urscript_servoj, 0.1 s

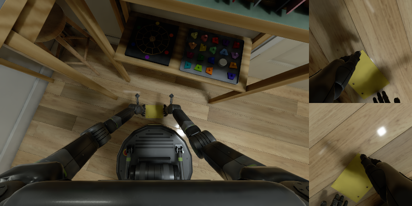R joints 34 0 -25 40 36 -39 88, 384 -25 90, 1 86 -51, 0 -51 -86, 29, tips 55 104 74, 27 141 100, 4 154 102, -17 145 97, -40 122 85. L joints 42 8 -60 39 57 -30 103, 385 24 90, 0 -86 -51, 0 -51 86, 29, tips 56 -104 74, 26 -141 100, 4 -154 101, -18 -145 97, -40 -122 85. Torso joints 14. Base. Head 0 52. Camera 297 0 990, 16 0 -99, 0 -100 0
servoj([0.5859, -0.0020, -0.4393, 0.6896, 0.6231, -0.6780, 1.5408]) # right
rq_move(179) # right
set_thumb([0.055, 0.104, 0.074]) # right
set_index([0.027, 0.141, 0.100]) # right
set_middle([0.004, 0.154, 0.102]) # right
set_ring([-0.017, 0.145, 0.097]) # right
set_little([-0.040, 0.122, 0.085]) # right
servoj([0.7267, 0.1442, -1.0474, 0.6834, 1.0030, -0.5230, 1.7898]) # left
rq_move(179) # left
set_thumb([0.056, -0.104, 0.074]) # left
set_index([0.026, -0.141, 0.100]) # left
set_middle([0.004, -0.154, 0.101]) # left
set_ring([-0.018, -0.145, 0.097]) # left
set_little([-0.040, -0.122, 0.085]) # left
set_torso([0.014])
set_base([0.000, 0.000, 0.0000])
set_head([-0.0016, 0.8995])

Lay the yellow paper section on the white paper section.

servoj([0.5894, -0.0059, -0.4372, 0.6809, 0.6410, -0.6733, 1.5210]) # right
set_index([0.027, 0.143, 0.097]) # right
set_middle([0.004, 0.153, 0.102]) # right
set_ring([-0.018, 0.145, 0.097]) # right
servoj([0.7238, 0.1447, -1.0462, 0.6906, 1.0091, -0.5208, 1.7839]) # left
set_index([0.027, -0.144, 0.096]) # left
set_middle([0.006, -0.153, 0.101]) # left
